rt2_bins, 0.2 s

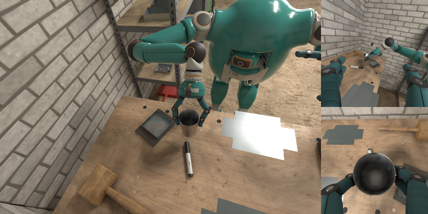R 542 -188 132, 64 6 -76, 9 -100 0, 60, tips 0 -40 145, 12 38 147, -12 37 146. L 399 130 280, 29 -95 -7, -94 -30 13, 126, tips 0 75 145, 12 -74 147, -12 -74 147. Camera 852 -118 640, -54 -30 -79, -31 94 -14

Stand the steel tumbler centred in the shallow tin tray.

0 121 91 128 129 127 118 164 128 128 128 128 128 128 128 128 128 128 128 128 128 128 128 0 128 128 128 128 128 128 128 128 128
